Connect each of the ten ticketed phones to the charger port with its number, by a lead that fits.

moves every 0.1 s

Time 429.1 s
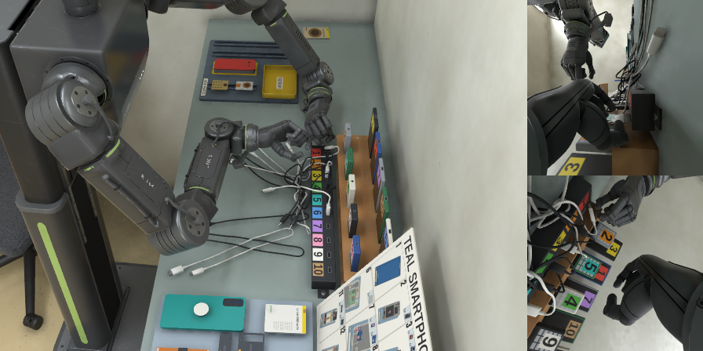C544 R527739515579514441561483577005t515527591i515552592m505536562r491534555l482533550e461729450 L543762545548553430559539571010t515477590i514445592m506464562r491467555l482467550e490689604

L503504493497501498500
L503504493
L503504493
hold
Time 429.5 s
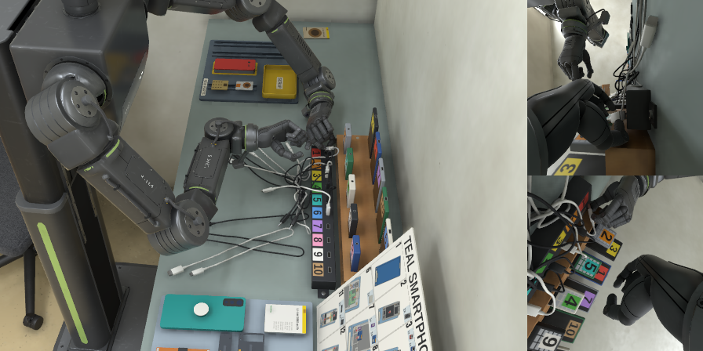C544 R527739515579514441561483577005t515527591i515552592m505536562r491534555l482533550e461729450 L544763544548551429560540570009t515476590i514445592m506464562r491467555l482467550e491693600

L501501497500500500500
Lt499501501
L501499498t499499501i501503500
Lt499496501i501505500
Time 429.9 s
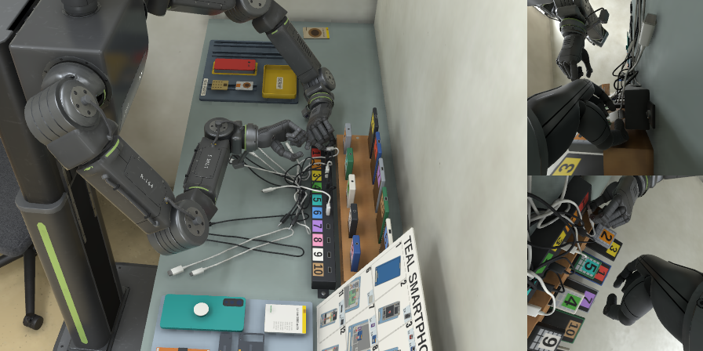C544 R527739515579514441561483577005t515527591i515552592m505536562r491534555l482533550e461729450 L544764543549551429559540570007t516475590i515446592m506464562r491467555l482467550e491693600

hold
Lt499500499i500501499
Lt499499498i500502498m500500499r500499499l500500499
R499499499 Lt499499498i500503498m500500497r500500497l501500498
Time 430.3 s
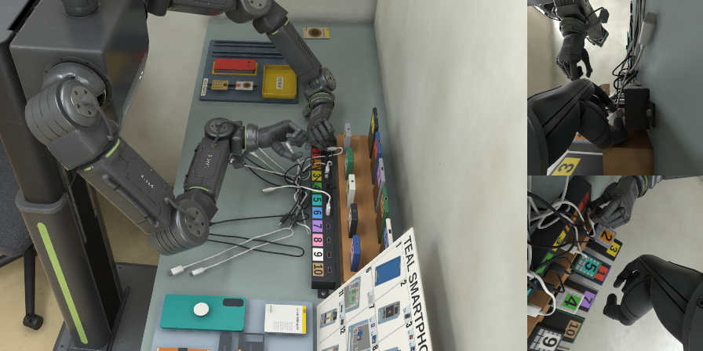C544 R527739515579514441561483577005t515527591i515552592m505536562r491534555l482533550e461729450 L544764543548551429560540570004t516473590i515448591m506464562r491466554l482467550e491693600

L499499499500500500500t499497499
L498499499500497500500i500503499m500500497r500500498l501500498
L496499499500493500500m500500497r500500498l500500498
L494499500500490500500t500498500r500500498l500500498
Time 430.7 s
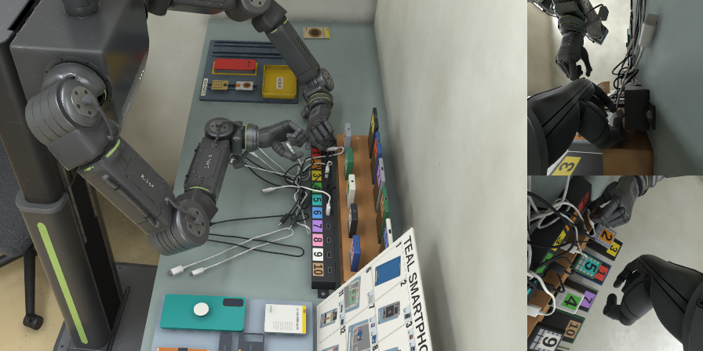C544 R527739515579514441561483577005t515527591i515552592m505536562r491534555l482533550e461729450 L544764543550551431558540571004t515472590i515449591m506464558r492466552l482467547e491693601

L493499500500489500500t500499500i500502500m500500498r500499498
L493499500500489500500i500501500l500499499
L493499500500489500500t500499500i500501500
L494498500500489500500r500499500
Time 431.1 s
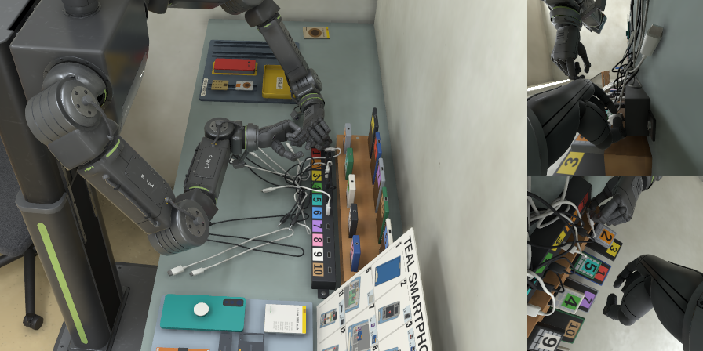C544 R527739515579514441561483577005t515527591i515552592m505536562r491534555l482533550e461729450 L542764543560551438547540579001t515471590i515451591m506464556r492466550l482466546e487691607

L493498500500489500500t500499501i500501501m499500506r500501505l500501504
L493498499500489500500t499496501i500503501
L493499500500489500500i500504501
L493499499500489500500t500496500i501505500
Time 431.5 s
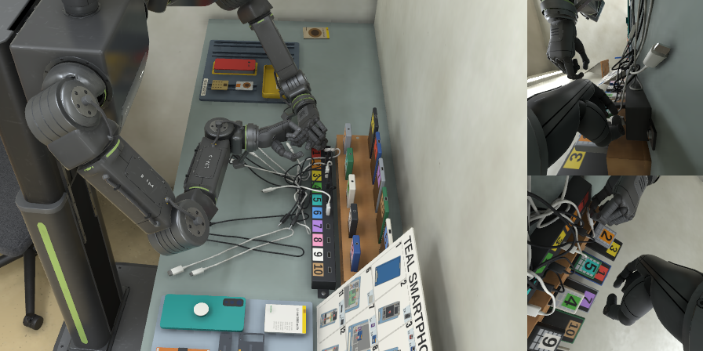C544 R527739515579514441561483577005t515527591i515552592m505536562r491534555l482533550e461729450 L541764544566551445538540583000t514468591i515453592m505464562r492467555l482467549e484691612

L494499500500489500500t500496500i500505500
Lt500498500i500502500
Lt501498498i501503498m500500499
Lt501497498i501504498m500500498r500500498l501500498
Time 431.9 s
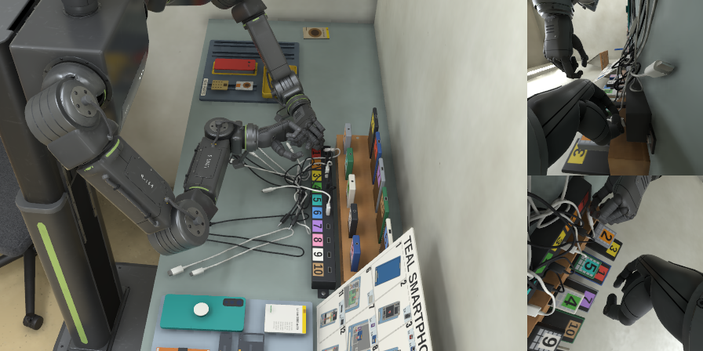C544 R527739515579514441561483577005t515527591i515552592m505536562r491534555l482533550e461729450 L540763544571552452529540587000t515466590i516456592m505464561r492467555l482467550e480691615

Lm500500497
Lt500498499i500503499
L496496500t500499499i500501499m500500499
L493492500t500501500i500499499m500500502r500500501l500500501
L490489500502500501500t500504500i499495500r500500502
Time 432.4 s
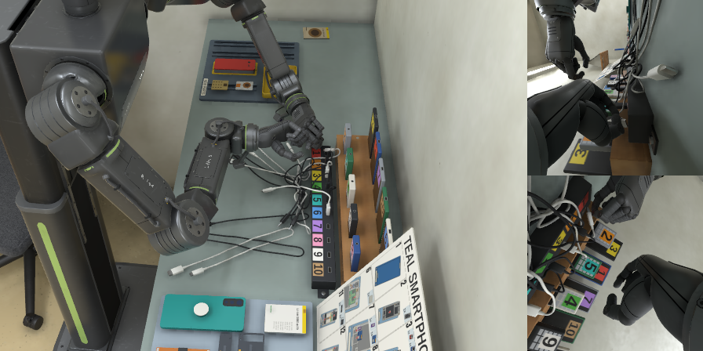C544 R527739515579514441561483577005t515527591i515552592m505536562r491534555l482533550e461729450 L539762544571552452529540587000t514466590i516456591m505464560r492467554l482467548e480691616

L489488499503501501500t500502500i499497500
L492491498505501502500t500503500i499496500m500500502l500500501
L494495497506501503500r500499501l500500501
L497497496509501504500t500502500i500498500l500500501
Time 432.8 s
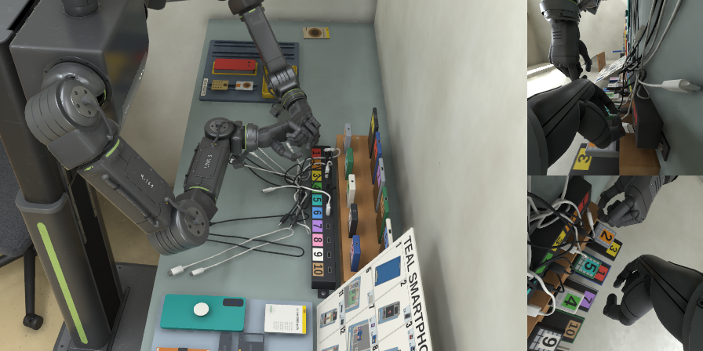C544 R527739515579514441561483577005t515527591i515552592m505536562r491534555l482533550e461729450 L536760544569556454529536589000t514470590i515452591m505464562r492466555l482467550e479687618

L497499494511502506500t500502500i500498500
L497499491514503507500
L497500489517503509500
L497500488519504510500
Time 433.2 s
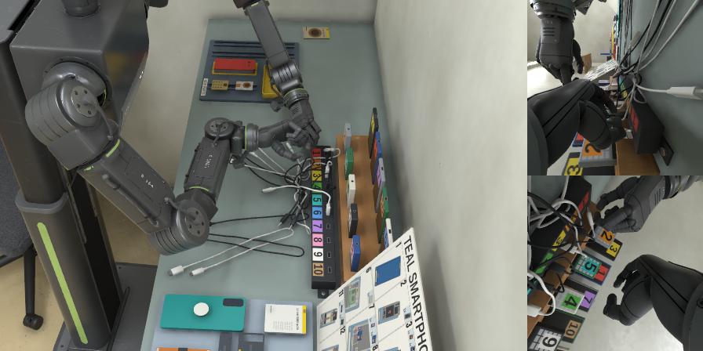C544 R527739515579514441561483577005t515527591i515552592m505536562r491534555l482533550e461729450 L536761542563568462529524593001t514471590i515450591m505464563r492466556l482467550e481682617

L498500488520504510500t500501500i499499500e529465475
L498501489520504510500e531460469
L498501490520503510500i500499500e532460463
L498502491517502508500
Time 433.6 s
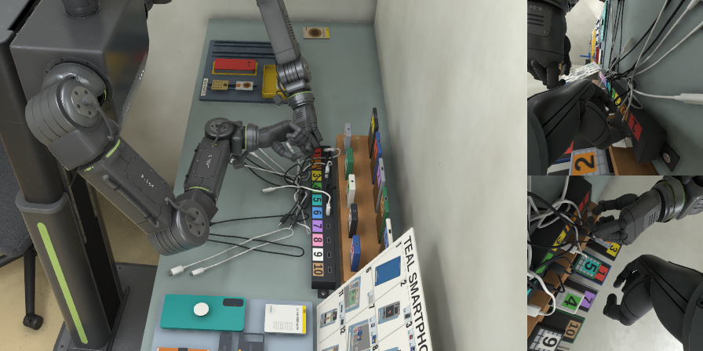C544 R527739515579514441561483577005t515527591i515552592m505536562r491534555l482533550e461730450 L535762539554580474531509595002t514472590i515449591m505464563r492466556l482467550e491671609

L498502493514501506500
L497501495
L497500496505500501500
L499502497503500500500
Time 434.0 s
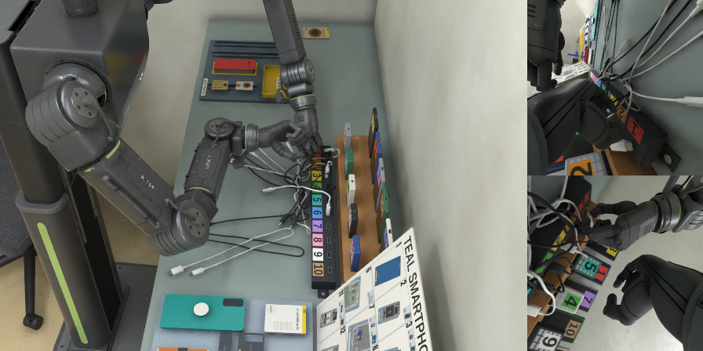C544 R527739515579514441561483577005t515527591i515552592m505536562r491534555l482533550e461730450 L534762537549586484532499595003t514472590i515449591m505464563r492466556l482467550e495665602

L499503497
hold
L499501498
Li499499501
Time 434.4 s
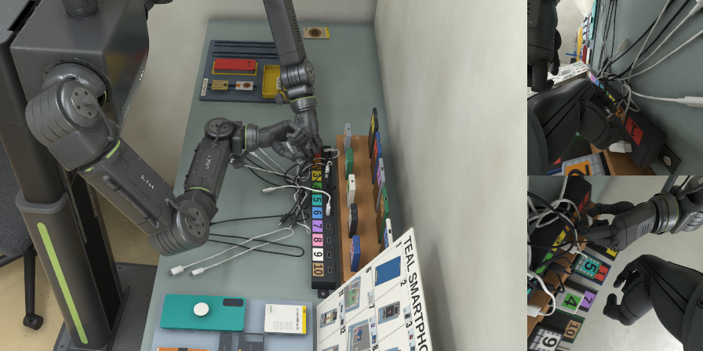C544 R527739515579514441561483577005t515527591i515552592m505536562r491534555l482533550e461730450 L535763537549586485532498595003t514472590i515449591m505464563r492466556l482467550e496665601

hold
hold
L499499499500500499500
L499500499500499498500
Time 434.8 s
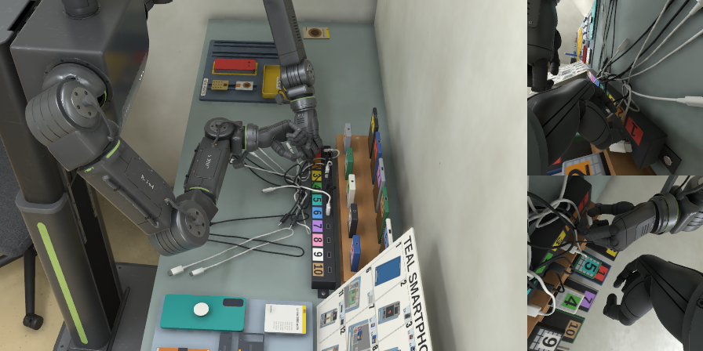C544 R527739515579514441561483577005t515527591i515552592m505536562r491534555l482533550e461730450 L535763537549586485532498595003t514472590i515449592m505464563r492466556l482467550e496665601

L499500499500498496500
L499500499499497494500
L499501498499497493500
L500501499499496492500i499499499
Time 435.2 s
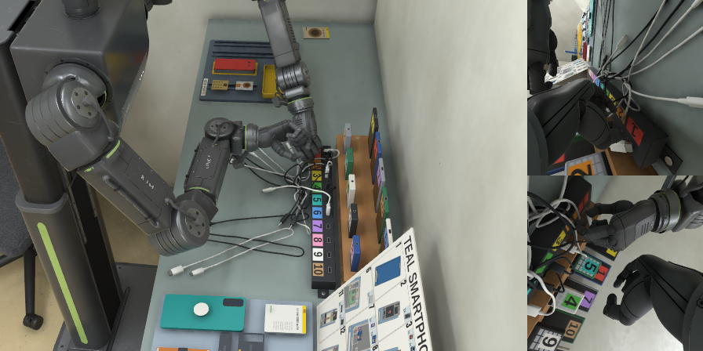C544 R527739515579514441561483577005t515527591i515552592m505536562r491534555l482533550e461730450 L535763537554583486529497596003t514472590i515449592m505464563r492466556l482467550e493670606

L500501499499497493500
L500500500499497494500
L500500499499498494500
L500502499499498495500i499501500
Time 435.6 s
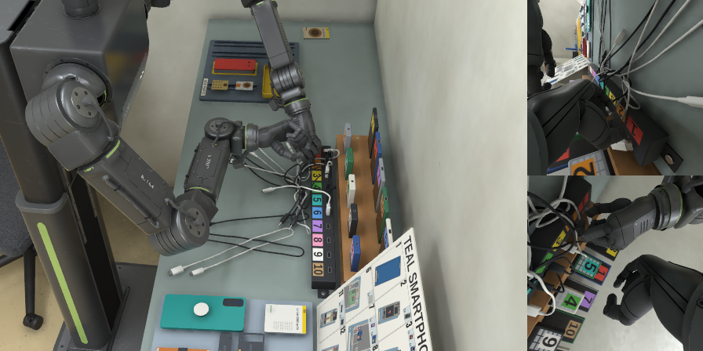C544 R527739515579514441561483577005t515527591i515552592m505536562r491534555l482533550e461730450 L535764536561578487526496597004t514472590i515448591m505464563r492466556l482467550e487678612

L501504499499498495500i500501500e487523508
L503505499e490521504
L504506499i500501500e494516501
L504506499e499509498
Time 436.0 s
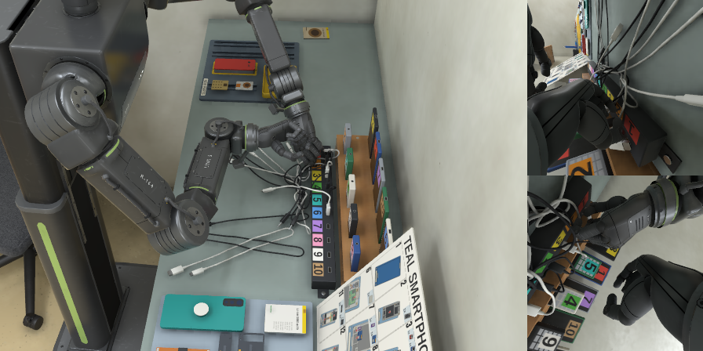C544 R527739515579514441561483577005t515527591i515552592m505536562r491534555l482533550e461729450 L536765536564576487524496597003t514472590i515448591m505464563r492466556l482467550e484685614

L503504499500499499500e501505497
hold
hold
Lt500498500i500503500
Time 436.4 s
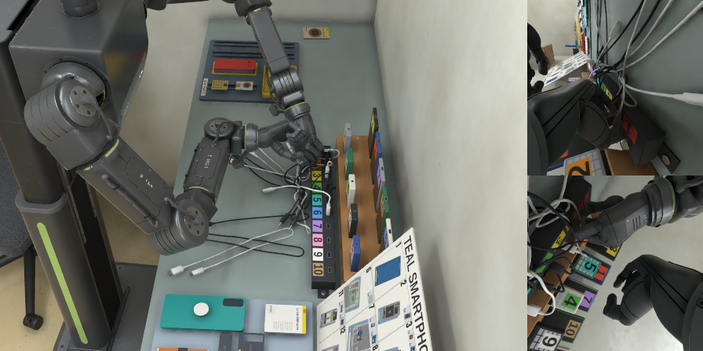C544 R527739515579514441561483577005t515527591i515552592m505536562r491534555l482533550e461729450 L537766536564576488523496597003t514472590i515449591m505464563r492466556l482467550e484686614

Lt500496500i500504500
hold
Lt500497500i500504500
Lt500497500i500504500
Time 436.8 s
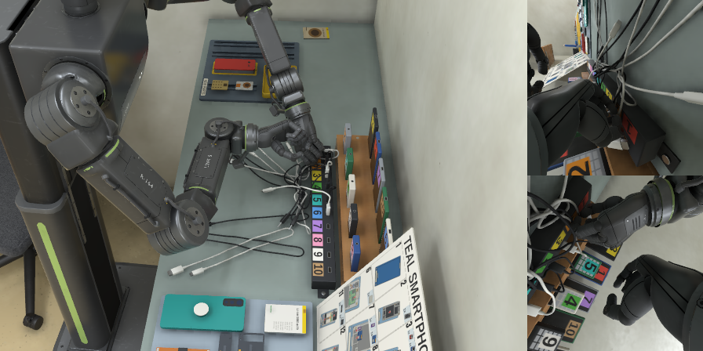C544 R527739515579514441561483577005t515527591i515552592m505536562r491534555l482533550e461729450 L537766536564576488523496597000t514468590i515453591m505464562r492466556l482467550e484686614

Lt500497500i500504500
Lt500497500i500504500
Lt500497500i500504500
Lt500496500i501505499
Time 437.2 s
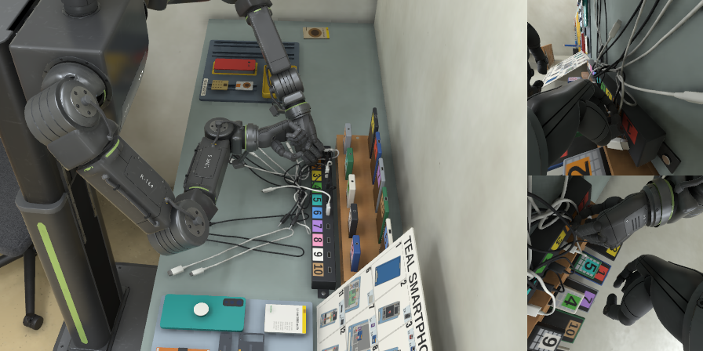C544 R527739515579514441561483577005t515527591i515552592m505536562r491534555l482533550e461729450 L537766536564576488523496597000t514466591i516455592m505464562r492466556l482467550e484686614

Lt500496500
Lt500495499i500501499
L499501500t501497498i501504498
Lt501493495i501508495m500500498r500500498l500500499
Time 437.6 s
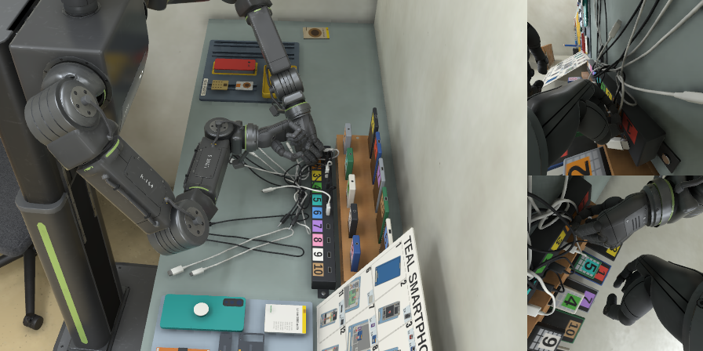C544 R527739515579514441561483577005t515527591i515552592m505536562r491534555l482533550e461729450 L537766536564576488523496597000t514465592i515454593m505464562r492466556l482467550e484686614

Lt502490493i502512493m500500497l501500498
Lt502489493i503512493r500500497
Lm500500497l501500498
Lm500500497r500500498l500500498
Lr500500498l500500498
Lm500500497r500500498l500500498
Lr500500498
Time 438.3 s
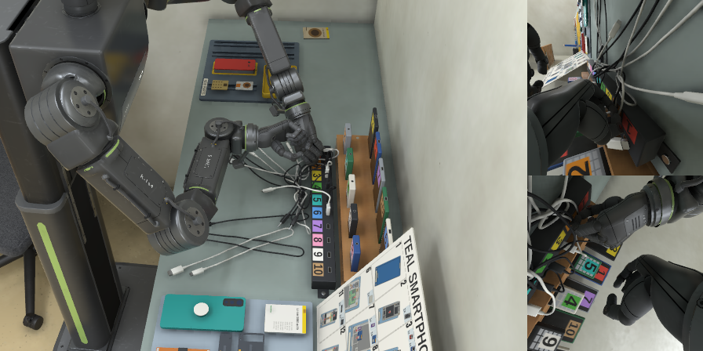C544 R527739514579514441561483577005t515527591i515552592m505536562r491534555l482533550e461729450 L537766536564576488523496597000t514465591i515455593m505464556r492466551l482467546e484686614

Lm500500497r500500498l500499498
L498501499500499500500r500500498
L496501500500496500500m500499498r500499498
L494500501500492500500l500499499
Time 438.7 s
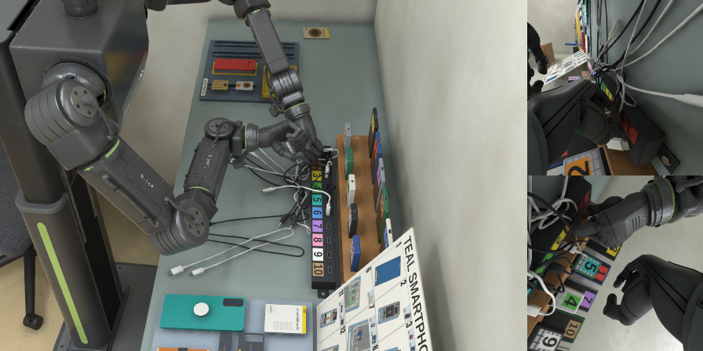C544 R527739515579514441561483577005t515527591i515552592m505536562r491534555l482533550e461729450 L537766536565576489521496598000t514465591i516455593m505463554r492466549l482466544e483687614

L493500503501490500500m500499499l500499499
L493500504501489500500m500499499r499499499e474531509
L494500505501489500500l500499499e475529507
L494500504500489499500
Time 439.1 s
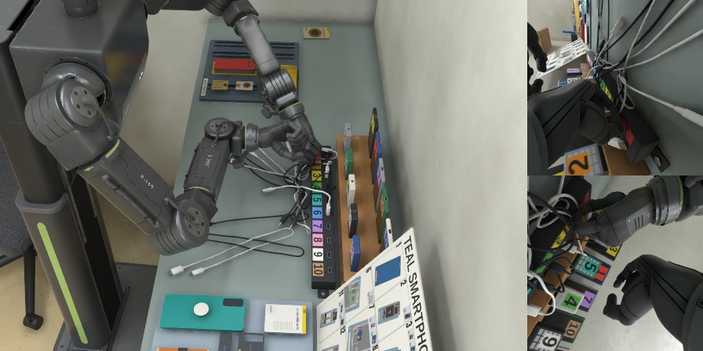C544 R527739515579514441561483577005t515527591i515552592m505536562r491534555l482533550e461729450 L535766538565576497509496599000t514465591i515455593m505462553r491465548l482465543e475697617

L494500504500489499500r500499499
L494500504500489499500
L494499504500489500500e481520500
L494499503500489500500
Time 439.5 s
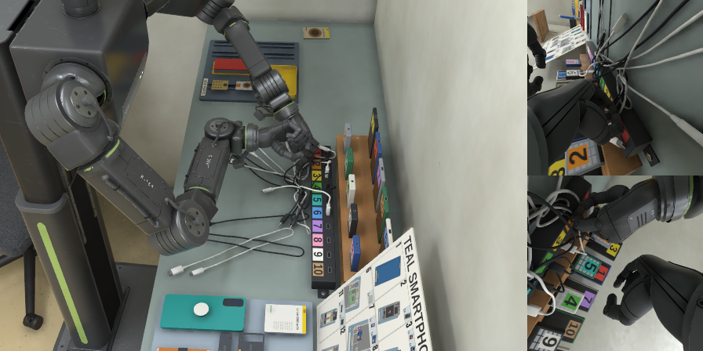C544 R527739515579514441561483577005t515527591i515552592m505536562r491534555l482533550e461730450 L533766539565576505497496600000t514465591i515455593m505462552r492464547l482465543e468704618

L494499503500489500500
L495499502500491499500t502492495i502509495
L496499501500494499500t501495496i501506496
hold
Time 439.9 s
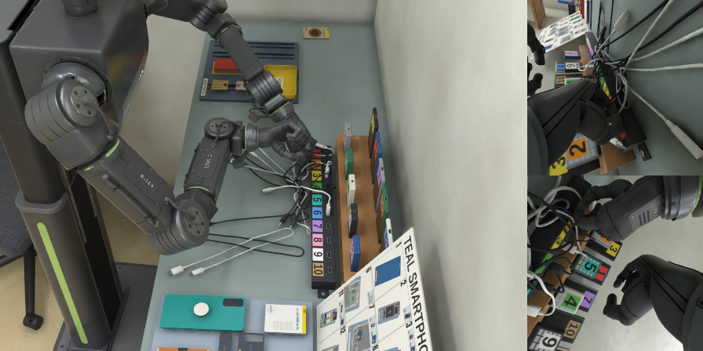C544 R527739515579514441561483577005t515527591i515552592m505536562r491534555l482533550e461729450 L532766541564576511488496599000t514465591i516455593m505462552r492464547l482465543e463708618

Lm500500501
Lt501494497
hold
Lr500500501l500501501
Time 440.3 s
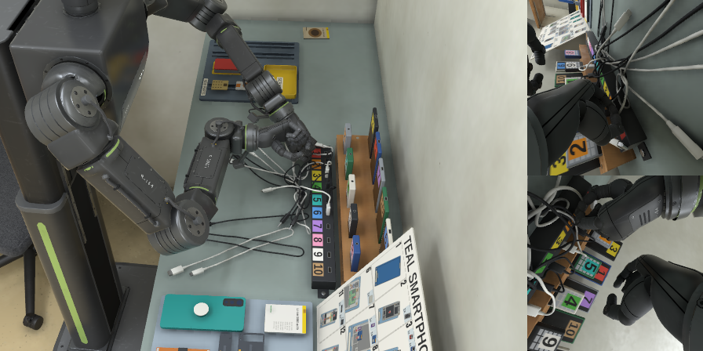C544 R527739515579514441561483577005t515527591i515552592m505536562r491534555l482533550e461729450 L532766541564576511487496599000t514466591i516455592m505462553r492464547l482465543e463709618

hold
hold
hold
L496498497e496506498
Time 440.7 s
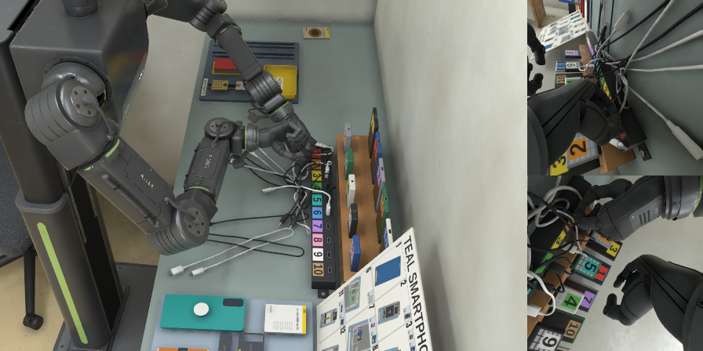C544 R527739515579514441561483577005t515527591i515552592m505536562r491534555l482533550e461729450 L532766541564576511487496599000t514465591i516455592m505462553r492464548l481466544e463709618

L493498495e493508498
L490497494498500499500e490510498
L491498495496500499500e488509499
L493498496494500498500e487509500
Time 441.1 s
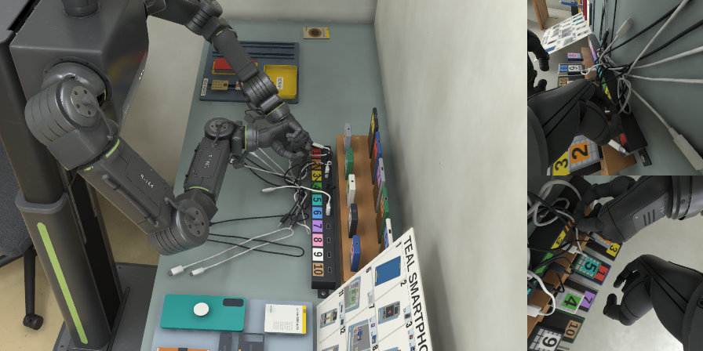C544 R527739515579514441561483577005t515527591i515552592m505536562r491534555l482533550e461729450 L530765539565575509487499599000t514465591i516455592m505462553r492464548l481466544e460711618

L496499498493500497500e487508500
L498499498494500497500e489507500
L499499499495500498500
L498499499495500498500e491507499
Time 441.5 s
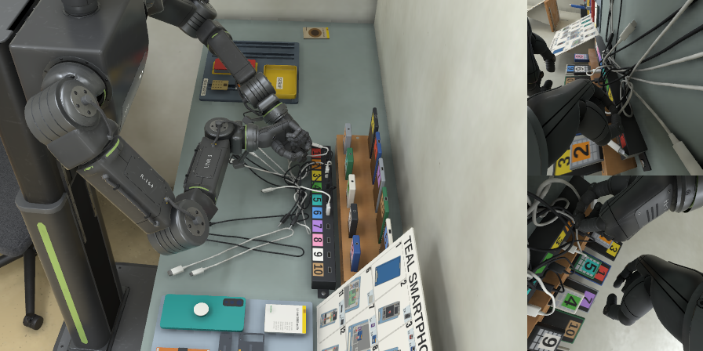C544 R527739515579514441561483577005t515527591i515552592m505536562r491534555l482533550e461729450 L529765539567574504487506599000t514465591i516455592m505462553r492464548l481466544e456714618

L499499499495500498500
L498500499493500498500
L498500500492500497500e487507499
L498500500488500496500
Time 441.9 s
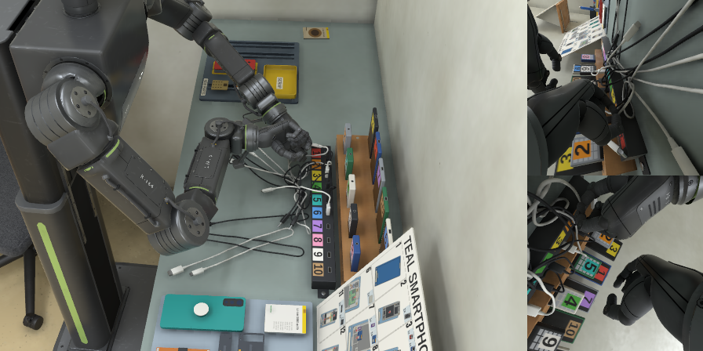C544 R527739515579514441561483577005t515527591i515552592m505536562r491534555l482533550e461730450 L529765538568573499488513598000t514465591i516455592m505462553r492464548l481466544e453716618

L498501500486500495500e479512497
L499500500484500494500
L499500500484500494500
L499500500486499495500
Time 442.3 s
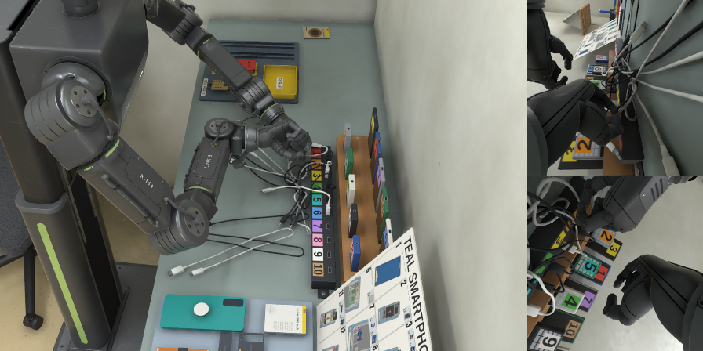C544 R527739515579514441561483577005t515527591i515552592m505536562r491534555l482533550e461729450 L529765538572568487489529595000t514465591i516455592m505462553r492464548l481466544e447719617

L499500500488499496500
L499500500491500497500
L499500500494500498500
L499500499
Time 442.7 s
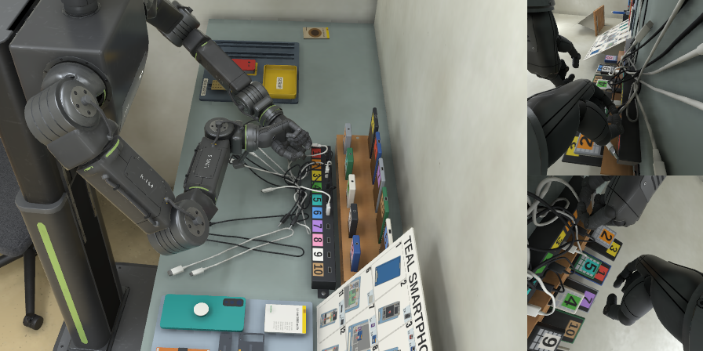C544 R527739515579514441561483577005t515527591i515552592m505536562r491534555l482533550e461729450 L529765538575563480490541591000t514465591i516455592m505462553r492464548l481466544e445720617

hold
hold
hold
Lt501497498i501503498m500500502r500501501l501500501
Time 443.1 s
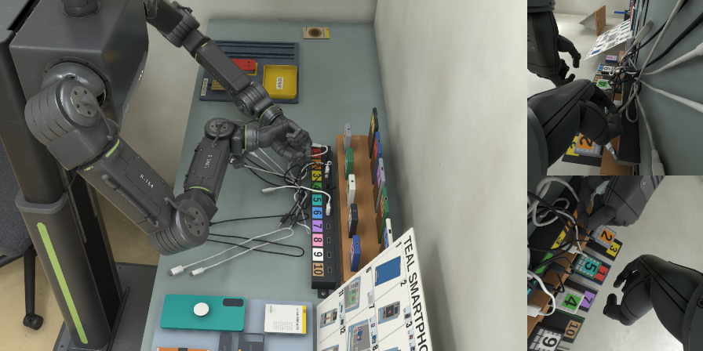C544 R527739515579514441561483577005t515527591i515552592m505536562r491534555l482533550e461729450 L529765538575563479490542590000t514465591i516455592m505462553r492464548l481466544e445720616

Lt501503499i500498499m500502504r500503503l501502503
Lt500507500i499494500m500501507r500502506l500501503
Lt500507500i499493500m500500504r500501504l500501503
Lm500500502
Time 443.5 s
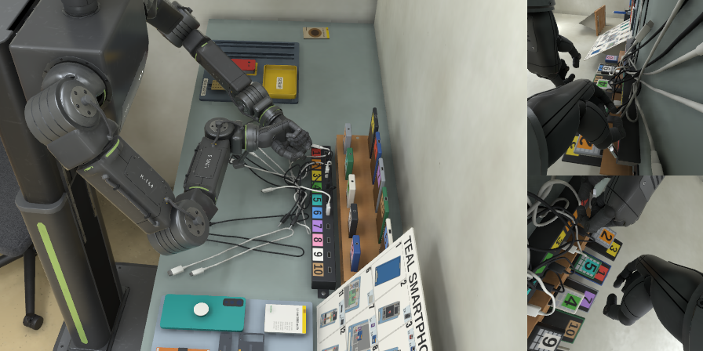C544 R527739515579514441561483577005t515527591i515552592m505536562r491534555l482533550e461729450 L529765538575563479490542590003t514472591i515449592m505463559r492466553l482467547e445720616

Li500498500m500500502r500500502
Lm500500502l500500501
R499499499500499500500 Lr500500502l500500501
R499499498501495502500e495502491 L496496500m500500502l500500501
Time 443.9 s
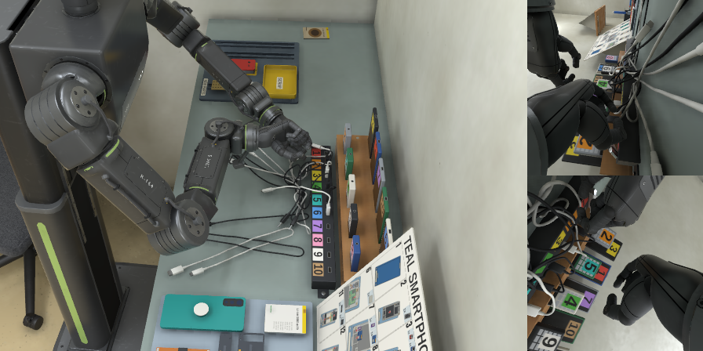C544 R527739515580514441560483578005t515527591i515552592m505536562r491534555l482533550e461729450 L529765538575563479490542590005t514473591i515448592m505463561r492466555l482467548e445720616

R498499496502490503500e490504483 L494493501l501500501
R498500494503487505500e485505477 L491488502l501500501
R498499494503486504500e485504476 L489484503l500500501
R499499495502489503500e489502482 L490481506l500500501
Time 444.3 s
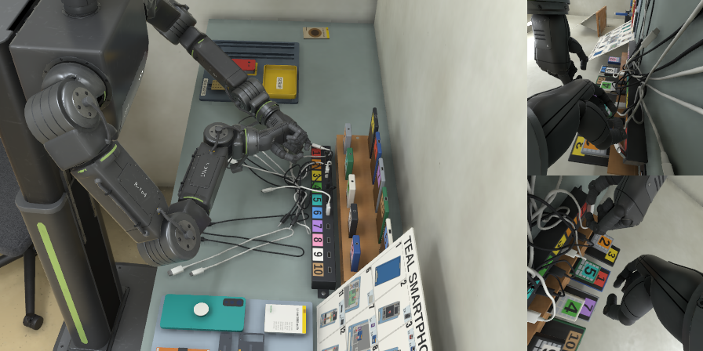C544 R527740514586520453550483585005t515527591i515552592m505536562r491534555l482533550e457731443 L526762539575563480490542590004t514473591i515448592m505463562r492466555l482467549e443719618

R499499497 L491479508
L492474511e490487513
L493472513e490486514
L494478510
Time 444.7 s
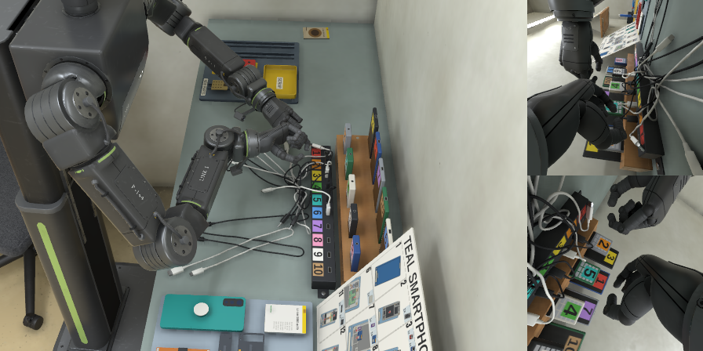C544 R527739514588520456547483587005t515527591i515552592m505536562r491534555l482533550e456731441 L524754543575563480490542590004t514473591i515448592m505463562r492466555l482467550e439715622

L496487505
R499499499
hold
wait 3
L499499499
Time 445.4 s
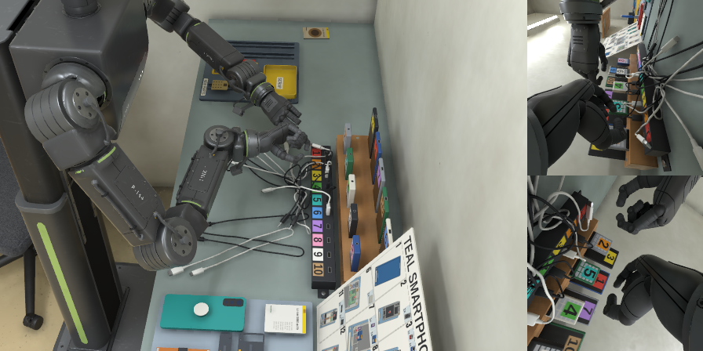C544 R527739514588520456547483587005t515527591i515552592m505536562r491534555l482533550e456731441 L524752544575563479490542590004t514473591i515448592m505463562r492466555l482467550e438714624

L499499499499500499500
L499498498499501499500
L498498498e501499500
L498497497499501499500
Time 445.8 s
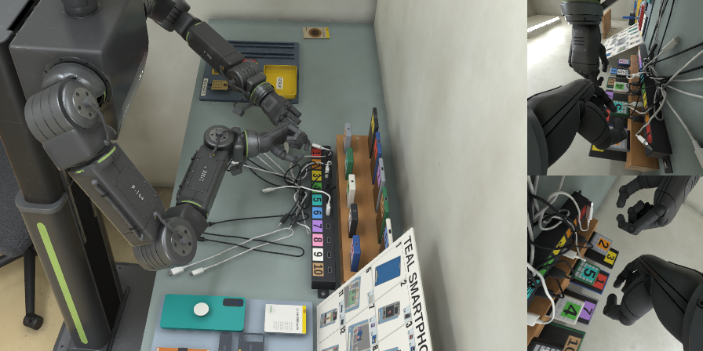C544 R527739514588520456547483587005t515527591i515552592m505536562r491534555l482533550e456731441 L524751543575562478491543590004t514473591i515448592m505463562r492466555l482467550e438713624

L498496497499501499500e499501499
L498496497498501499500e500501500
L499495497498501499500e501500500
L499495498498501498500e501500499
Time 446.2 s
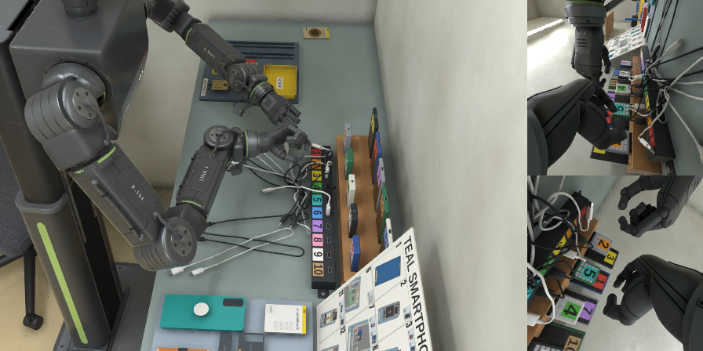C544 R527739514588520456547483587005t515527591i515552592m505536562r491534555l482533550e456731441 L523750543576561476492544589004t514473591i515448592m505463562r492466555l482467550e438714624

L500495498498500498500e501500500
L501496499498499498500e501499499
L501496499e501500500
L502496500499498498500
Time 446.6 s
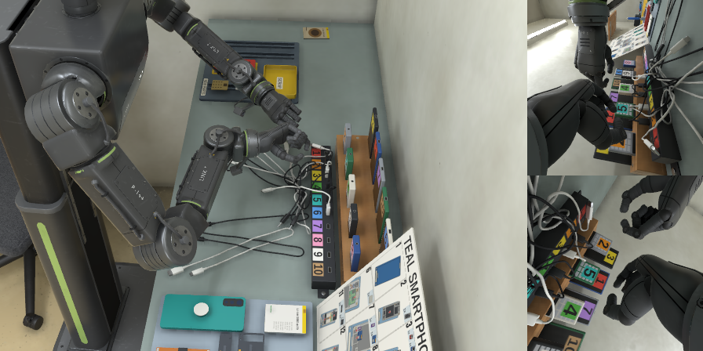C544 R527739514588520456547483587005t515527591i515552592m505536562r491534555l482533550e456731441 L524749543577559476493546588004t514473591i515448592m505463562r492466555l482467550e438713624

L502497501e500500498
L502499502500498499500e500500500
L501500502501498500500e502499501
L501502502501498501500e501501500
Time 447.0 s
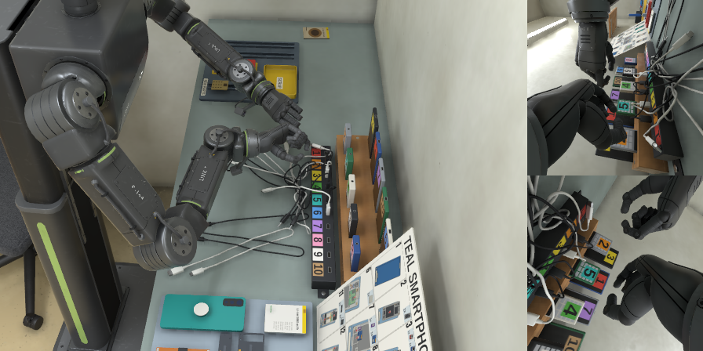C544 R527739514588520456547483587005t515527591i515552592m505536562r491534555l482533550e456731441 L525749543578558477491547588004t514473591i515448592m505463562r492466555l482467550e438713624

L500502502502498501500e500501500
L499503501503498502500e500501499
L498503501503499502500
L497504500502501502500e500500500
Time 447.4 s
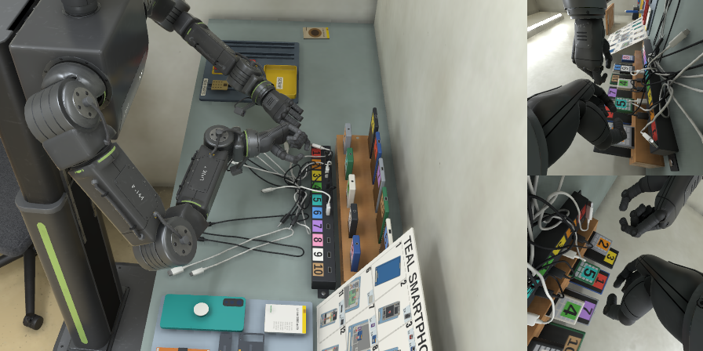C544 R527739514588520456547483587005t515527591i515552592m505536562r491534555l482533550e456731441 L525750544577560480488544589004t514473591i515448592m505463562r492466555l482467550e438713624

L497504499502501502500e500501500
L497503499502501502500e500501500
L497502498
L496501498501502501500
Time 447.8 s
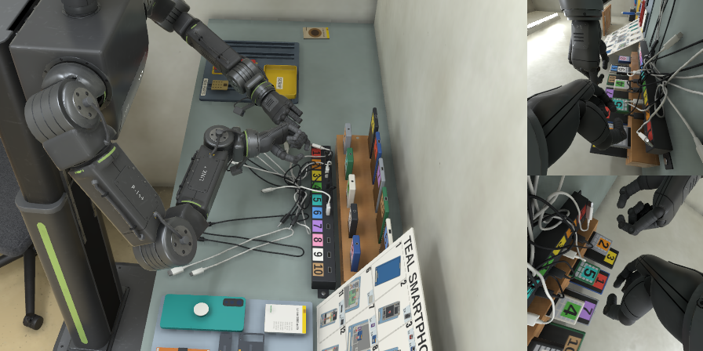C544 R527739514588520456547483587005t515527591i515552592m505536562r491534555l482533550e456731441 L524751544576562481489542590004t514473591i515448592m505463562r492466555l482467550e438713624

L496501498e501500500
hold
hold
hold
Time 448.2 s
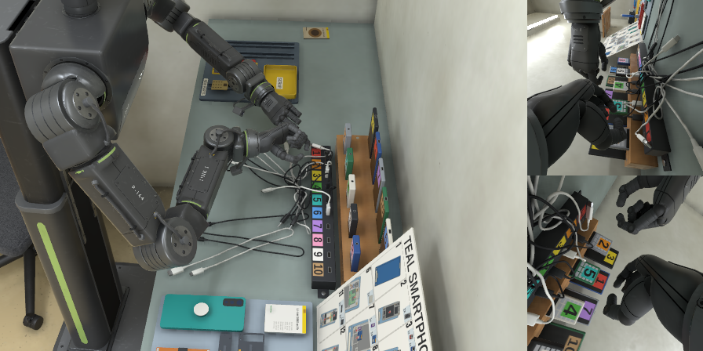C544 R527739514588520456547483587005t515527591i515552592m505536562r491534555l482533550e456731441 L524752544575562480490542590004t514473591i515448592m505463562r492466555l482467550e438713624

hold
hold
R500503493498496500500 L500500498503502501500
R502506487495493500500 L501501499505504502500
R503509481493490500500 L503502499508507503500
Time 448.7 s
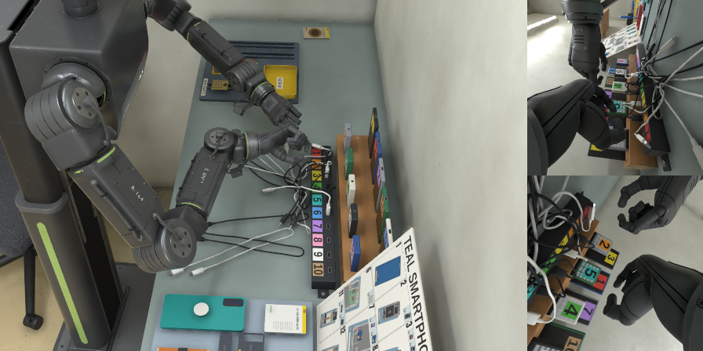C544 R528740513588520458545484588005t515527591i515552592m505536562r491534555l482533550e456730438 L524752544575563480490541591004t514473591i515448592m505463562r492466555l482467550e440712625

R503510479492488500500 L504503499510509504500
R503510479492488500500 L506503499513511505500e541466509
R503510479492488500500 L507504500516512506500t500501500i500499500e546460506
R503509479492488499500 L508504501517513506500e548457502
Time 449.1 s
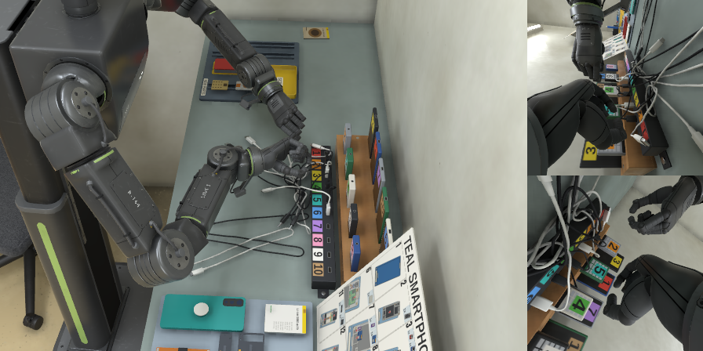C544 R529743507593517468534492594005t515527591i515552592m505536562r491534555l482533550e456726428 L526753543570569480498530595004t514473591i515448592m505463562r492466555l482467550e452703628

R503509480493489499500 L508504502518514506500e548457498
R502507485495492500500 L508505503518514506500e542463494
L508505502518514507500
L508504501518514507500
